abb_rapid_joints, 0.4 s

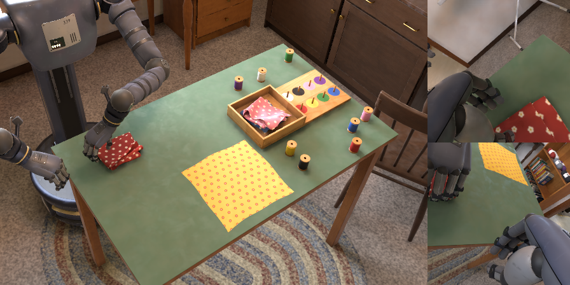R joints 60 50 -43 86 88 -77 -30, 595 -267 118, 2 3 -100, 57 82 3, 12, tips 15 33 124, 21 60 126, 4 61 125, -13 61 122, -28 63 109. L joints 58 6 -52 82 70 -84 -33, 510 -83 50, 0 4 -100, 5 100 4, 41, tips 15 -19 124, 21 -75 126, 4 -75 125, -13 -75 122, -28 -77 109. Torso joints 641. Base. Camera 1554 -437 1310, -51 42 -75, 59 81 4
T_ROB_R: MoveAbsJ [60.1,50.1,-42.8,86.3,87.8,-76.8,-29.5], vmax, fine, tool0;
T_ROB_R: g_MoveTo 11.9;
T_ROB_R: Set_thumb [15.1,33.5,124.1];
T_ROB_R: Set_index [20.9,59.9,125.6];
T_ROB_R: Set_middle [3.8,60.7,125.4];
T_ROB_R: Set_ring [-12.5,61.3,121.8];
T_ROB_R: Set_little [-27.7,63.1,109.4];
T_ROB_L: MoveAbsJ [57.6,6.4,-52.2,82.2,70.0,-84.5,-33.5], vmax, fine, tool0;
T_ROB_L: g_MoveTo 41.1;
T_ROB_L: Set_thumb [15.0,-18.7,124.4];
T_ROB_L: Set_index [20.8,-74.8,125.7];
T_ROB_L: Set_middle [3.7,-74.8,125.1];
T_ROB_L: Set_ring [-12.6,-75.3,121.9];
T_ROB_L: Set_little [-27.9,-76.6,109.4];
Set_torso [640.7];
Set_base [0.0,0.0,0.0];

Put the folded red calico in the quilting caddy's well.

T_ROB_R: g_MoveTo 12.3;
T_ROB_R: Set_thumb [15.4,33.0,124.4];
T_ROB_R: Set_middle [3.9,60.8,124.8];
T_ROB_R: Set_ring [-12.6,61.2,121.8];
T_ROB_R: Set_little [-27.7,63.0,109.4];
T_ROB_L: MoveAbsJ [55.3,6.6,-53.3,81.1,68.7,-82.1,-35.5], vmax, fine, tool0;
T_ROB_L: g_MoveTo 41.4;
T_ROB_L: Set_thumb [15.1,-18.5,124.5];
T_ROB_L: Set_index [20.8,-74.8,125.6];
T_ROB_L: Set_middle [3.8,-74.9,125.0];
T_ROB_L: Set_ring [-12.6,-74.6,121.8];
T_ROB_L: Set_little [-27.9,-76.0,109.4];
Set_base [0.1,0.0,0.0];
